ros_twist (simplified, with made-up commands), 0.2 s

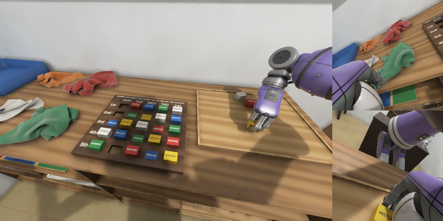R 414 -398 860, 0 0 -100, -75 66 0, 25, tips 15 26 125, 24 65 126, 6 67 125, -10 40 61. L 300 474 993, 0 0 -100, -100 0 0, 96, tips 15 12 123, 21 -106 124, 4 -106 125, -13 -107 122. Base. Head -10 44. Camera 194 -15 1210, 70 -13 -70, -18 -98 0

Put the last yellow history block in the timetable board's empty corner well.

right_twist: {linear: {x: 0.044, y: 0.089, z: 0.099}, angular: {x: 0.00, y: -0.01, z: -0.48}}
right_gripper: {position: 0.011}
right_thumb: {thumb_x: 0.000, thumb_y: 0.000, thumb_z: 0.000}
right_index: {index_x: 0.000, index_y: 0.000, index_z: 0.000}
right_middle: {middle_x: 0.000, middle_y: 0.000, middle_z: 0.000}
right_ring: {ring_x: 0.000, ring_y: 0.003, ring_z: -0.008}
left_twist: {linear: {x: 0.000, y: 0.000, z: 0.000}, angular: {x: 0.00, y: 0.00, z: 0.00}}
left_gripper: {position: 0.096}
left_thumb: {thumb_x: 0.000, thumb_y: 0.000, thumb_z: 0.000}
left_index: {index_x: 0.000, index_y: 0.000, index_z: 0.000}
left_middle: {middle_x: 0.000, middle_y: 0.000, middle_z: 0.000}
left_ring: {ring_x: 0.000, ring_y: 0.000, ring_z: 0.000}
cmd_vel: {linear: {x: 0.000, y: 0.000}, angular: {z: 0.00}}
head: {pan: 0.00, tilt: 0.00}
